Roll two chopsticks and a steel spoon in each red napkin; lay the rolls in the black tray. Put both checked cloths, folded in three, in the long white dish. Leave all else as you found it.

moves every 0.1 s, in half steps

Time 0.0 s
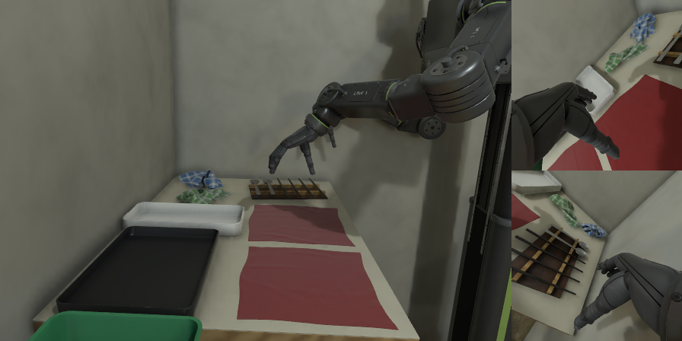C514 R558554580500600500401500514081t513490603i518589604m503590605r489590602l476588586e653533578 L524554479500600500599500486081t513510603i518411604m503411605r489410602l476412586e585500410

R502500500 L502498500
B500503501
B500511502
B501522504
R501496492 B501533506
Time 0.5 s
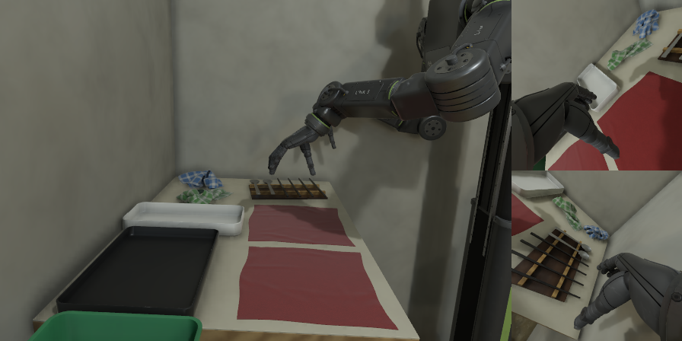C514 R557554574500600499401500513081t513490603i518589604m503590605r489590602l476588586e652533573 L524554473500600499599500487081t513510603i518411604m503411605r489410602l476412586e585500405

B501542507
B501549508
B502554510
B502558511
B502560511
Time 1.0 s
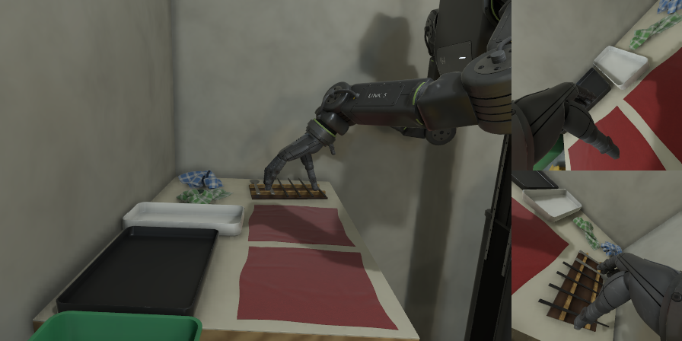C514 R550554541500600500400500510081t513490603i518589604m503590605r489590602l476588586e645533546 L520554438500600500600500491081t513510603i518411604m503411605r489410602l476412586e584500376

B501559510
B501556510
B501552510
B502545508
B501537506
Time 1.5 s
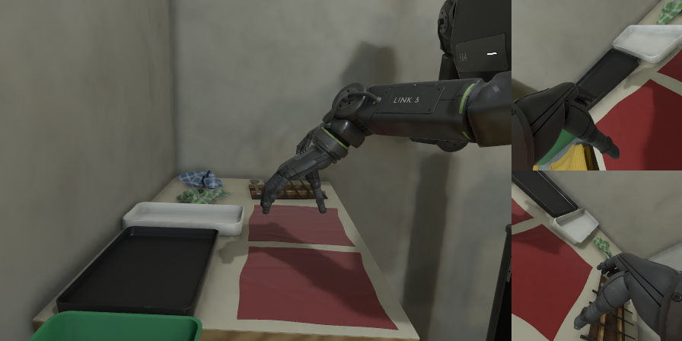C514 R545554511500600500400500506081t513490603i518589604m503590605r489590602l476588586e639533517 L519554407500600500600500494081t513510603i518411604m503411605r489410602l476412586e585500344

B501527505
B501517503
hold
hold
hold
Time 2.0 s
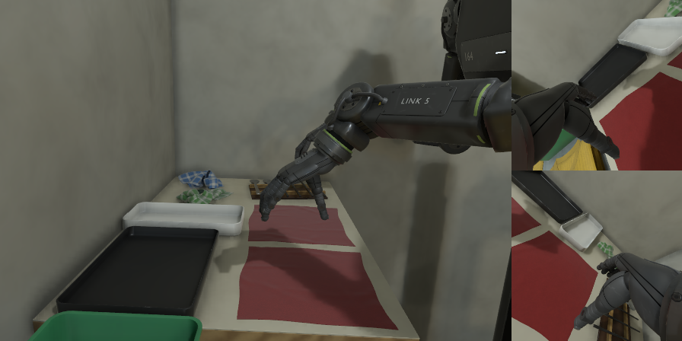C514 R543554503500600500400500506081t513490603i518589604m503590605r489590602l476588586e638533509 L518554399500600500600500495081t513510603i518411604m503411605r489410602l476412586e585501336

hold
hold
R500498498 Lm500501500r500501500
R497502508t500506501i500494501m500494500r500494500l500496502 L503498490t500494501i500506501m500506500r500506500l500504502
R489508523500498500500t500511501i500489501m500488500r500488500l500491504 L504496484500498500500t500489501i500511501m500512500r500512500l500509504
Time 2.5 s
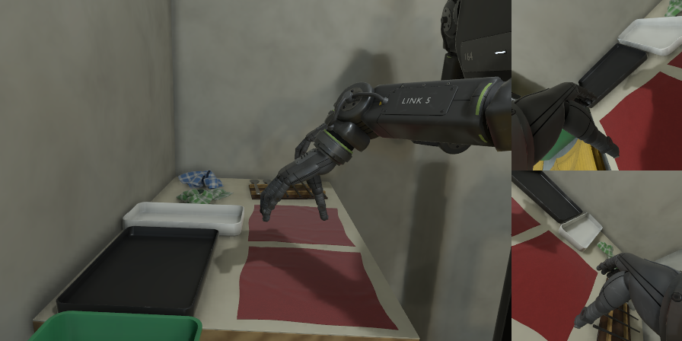C514 R543554503500600500400500505081t513493604i518585605m503587605r490587602l476586587e637533509 L518554398500600500600500495081t513507604i518415605m503414605r490414602l476414587e585500336

R481514542t500511501i500487501m500488500r500488500 L505494472500496500500t500489501i500513501m500512500r500512500
R473520557500496500500t500512500i500489500m500488500r500489500 L507494461500494500500t500488500i500511500m500512500r500512500
R465524568500494500500t500511500i500489500m500488500r500488500l501493502 L508494449500494500500t500495500i500502500m500501500r500505500l501505502
R461526574500494500500t500512500i500489500m500488500r500488500l501489502 L509494441500492500500t501482499i500508500m500504500r500505500l501506502
R456528577500494502500t500502500i500500499m500498500r500494500l500491502 L510492437500492500500t500497500i500503500m500504500r500503500
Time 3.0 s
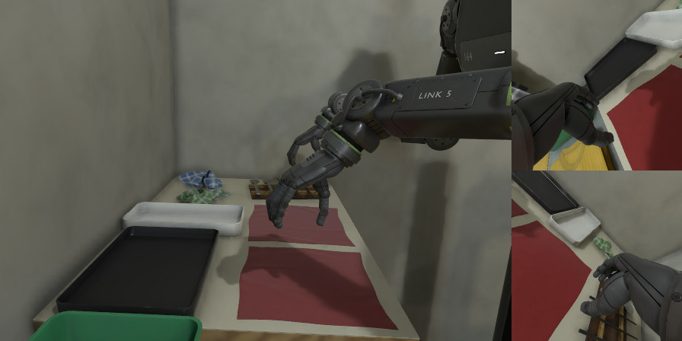C514 R536559516501600500400501502044t513510605i518567606m503567605r490567602l477572591e632531516 L519553389500600500600500499050t513489605i518428606m503425605r490427602l477425591e589497330

R456528581500494502500t501512499i500496499m500498499r500495500l500492501 L512492437500492500500t500489500i500506500
R458528581500494502500t500501500i500497500m500497500r500498500l500498500 L512492437500492500500t499505500i500499500
R458528583502494500500t500504500i500495500m500495500r500497500l500496500 L510492437500492500500i500499500l500501500
R458528581502494500500t499501500i500497500m500496500 L510492437500492500500
R456528581502494500500t501515497i500493499 L510492437500492500500
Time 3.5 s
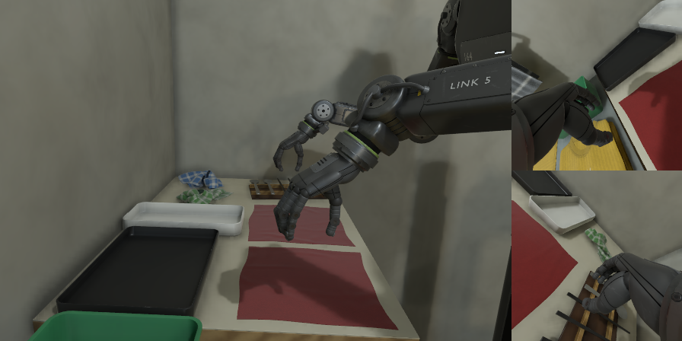C514 R526566533501600500400501497036t513515604i518563605m503564605r490564602l477565592e623527525 L521552375500600501600500505050t512492604i518429606m503429605r490429602l477427592e595490323

R456528581500494502500t500501500i500499500 L510492437500492500500
R458528579500494502500t501508499i500496500m500497500 L510494437500492500500
R460526576500494502500t499494501i500502501m500499500 L509494441500492500500
R463524570 L509494447500492500500
R471518557502496500500 L507494457
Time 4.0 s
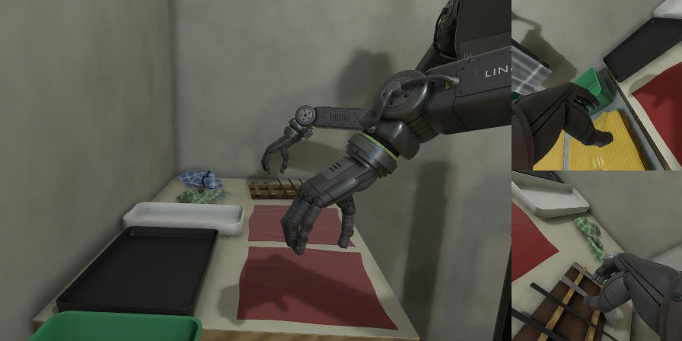C514 R517572549500600499400500492031t513518604i518562606m503562605r490564602l477565592e611522532 L523551362500600501599500511050t512492604i518429606m503429605r490429602l477427592e601483318

R479512542i500501500 L506496468498496500500
R489506523 L504496480
R497502510t500499500
hold
hold
hold
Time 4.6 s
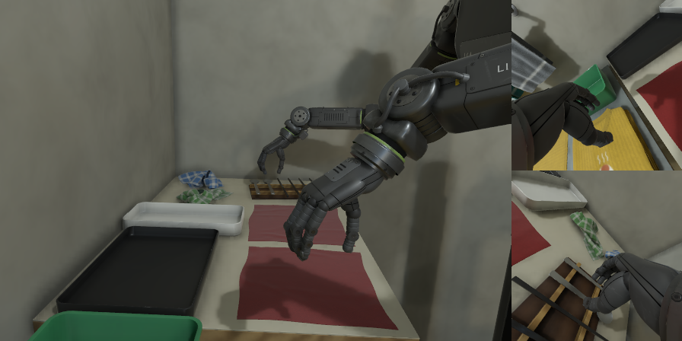C514 R514573554500600500400500491034t512516604i518562605m503562605r490564602l477565592e607520533 L523550359500600500599500512050t512492604i518429606m503429605r490429602l477427592e602481317

hold
hold
L504498500
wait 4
R502502500t500501500i500499500m500499500r500495500l500496500
R502506500t501510499i500494499m500498500
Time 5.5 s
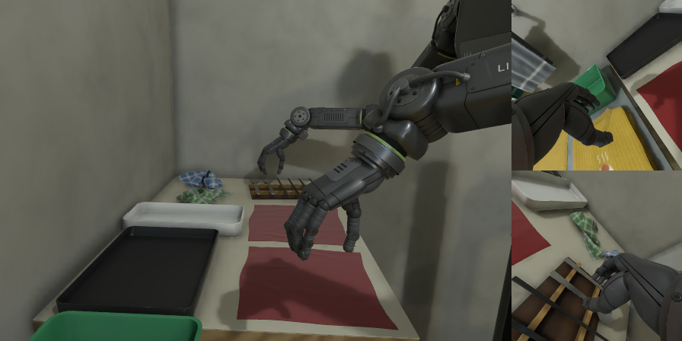C514 R514574554500600500400500491033t512517604i518562605m503562605r490561602l477563592e607520533 L523550359500600500599500512050t512492604i518429606m503429605r490429602l477427592e602481317

R502510500t500502500i500497500r500498500l500499500
R502512500t501506499i500496499r500499500l500499500
R502514500t501517495i500490498m500494499
R502514500t500501500i500499500m500499500
R502514500t500508498i500496499m500497499
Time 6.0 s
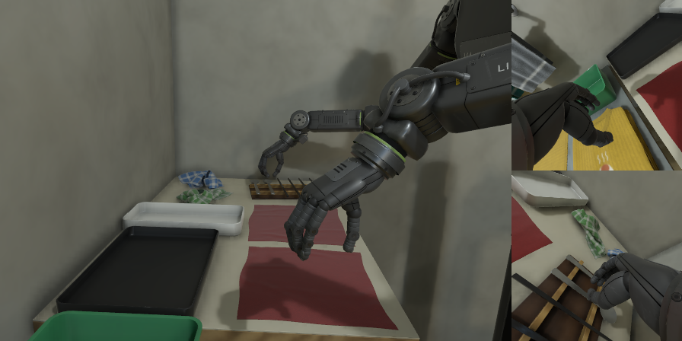C514 R514577554500600500400501491015t513529602i518554604m503558605r490559602l477561592e606520533 L523550359500600500599500512050t512492604i518429606m503429605r490429602l477427592e602481317

R502512500t499489503i500506502m500501501
R502512500i500504501
R502512500
R502512500
R504514500500498502500t500499500
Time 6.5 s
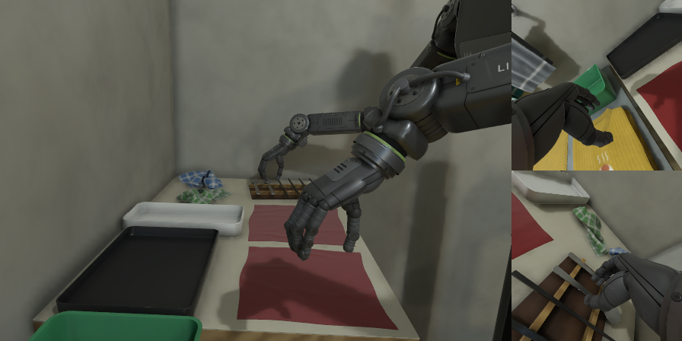C514 R514580554500600500400500491026t512520605i518558605m503558605r490559602l477561592e605520532 L523550359500600500599500512050t512492604i518429606m503429605r490429602l477427592e602481317

R504514500
R504514500
R502514500
R502514500
R502512500
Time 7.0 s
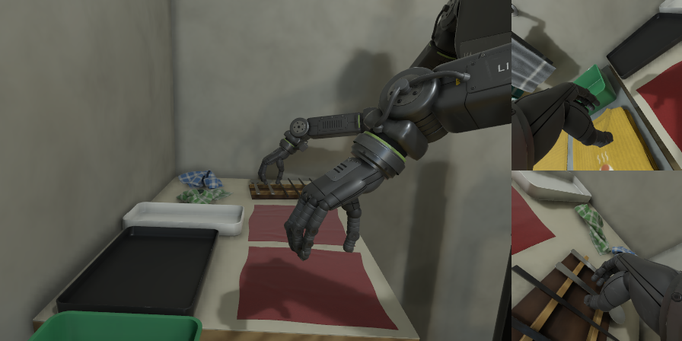C514 R514583554500600500400500491026t512520605i518558605m503558605r490559602l477561592e604520531 L523550359500600500599500512050t512492604i518429606m503429605r490429602l477427592e602481317

R502512500
R502512500
R502514500
R502512502
R502508500
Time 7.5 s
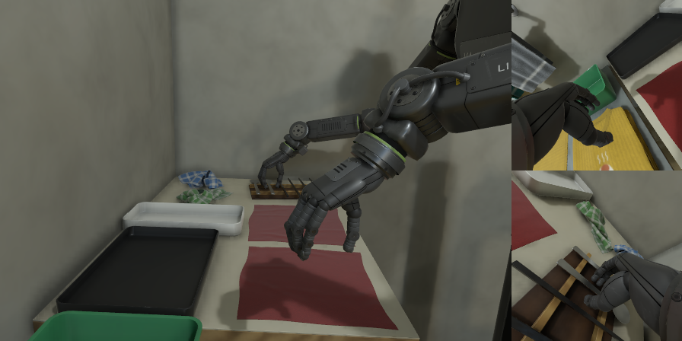C514 R514586554500600500400500491026t512520605i518558605m503558605r490559602l477561592e603520531 L523550359500600500599500512050t512492604i518429606m503429605r490429602l477427592e602481317

hold
hold
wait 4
R504498502
hold
hold
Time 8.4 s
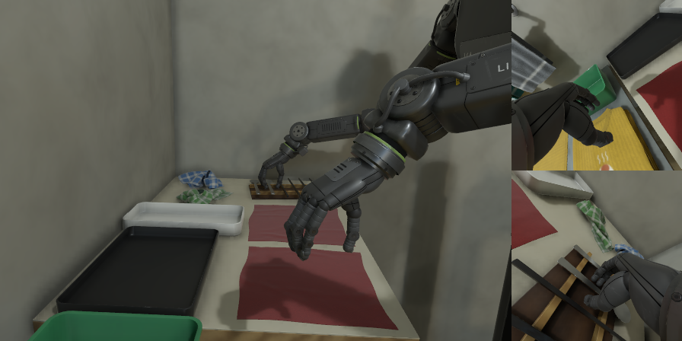C514 R515586554500600500400500491026t512520605i518558605m503558605r490559602l477561592e603520531 L523550359500600500599500512050t512492604i518429606m503429605r490429602l477427592e602481317

hold
Rt500503500i500497500m500497500r500497500l500497500
R502500500t501508498i500496499m500498499
R500502500498502500500t500503500i500498500m500498500
R498504500t501507498i500496499m500498499
R498504500t501513496i500493498m500496499
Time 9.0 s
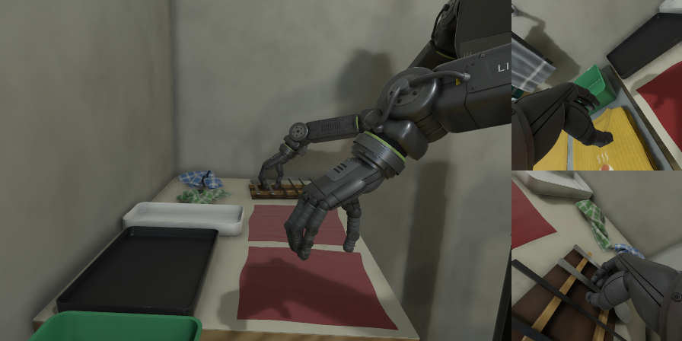C514 R514587554500600499400500491015t513527603i518554605m503555605r490556602l476558592e602520530 L523550359500600500599500512050t512492604i518429606m503429605r490429602l477427592e602481317

Rt500498500i500501500m500499500
Rt499494502i500503501m500501501
Rt499490503i500504502m500502501
Rt500495501
Rt500499500
Rt500502500i500497499m500499500r500499500l500499500
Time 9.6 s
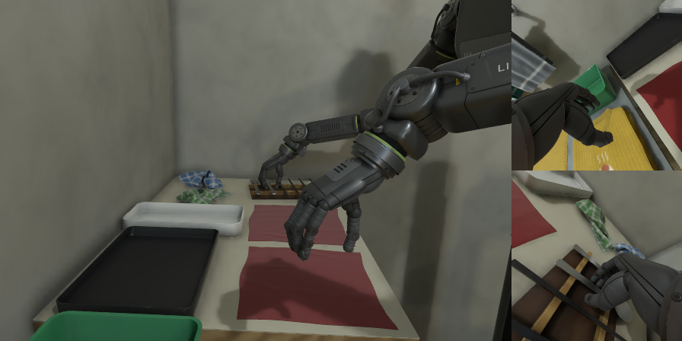C514 R514587554500600499400500491021t513522604i518556606m503555605r490556602l476558592e602520530 L523550359500600500599500512050t512492604i518429606m503429605r490429602l477427592e602481317

Rt500505500i500492499m500495500r500495500l500494500
Rt500505500r500495500
Rt500505500m500495500r500495500l501494500
Rt500504500i500495500m500495500r500494500l501494500
Rt500504500i500495500m500495500r500495500l500494500
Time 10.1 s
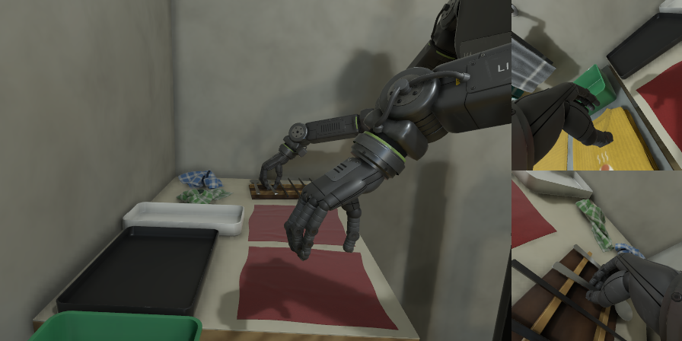C514 R514587554500600499400500491009t513528605i518548605m503550606r490550603l477551592e602520530 L523550359500600500599500512050t512492604i518429606m503429605r490429602l477427592e602481317

Rt500499500i500498500m500494500r500494500l500494500
Rt500503499i500498499m500499499r500499499l500495500
Rt501510497i499496499m500499499r500499499
Rt501517494i499494497m500499498r500497499 L502498502
Rt501518494i499492497m500497498r500498499
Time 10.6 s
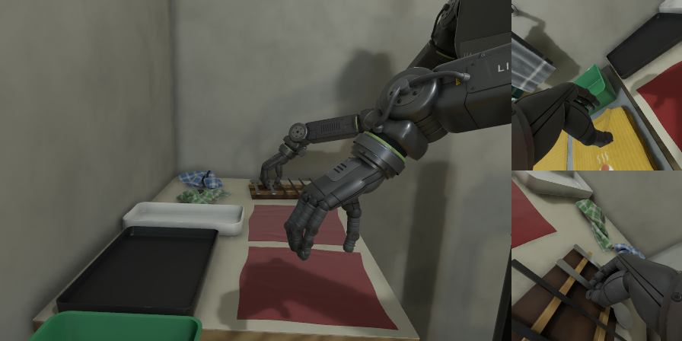C514 R514587554500600499400500491006t513529604i517547606m503547605r489547602l477544592e602520530 L523550359501600500599500512050t512492604i518429606m503429605r490429602l477427592e602481317

Ri500490496m500496498l500499500
Rt501515495r501498499
Rt500514495r501499500
hold
hold
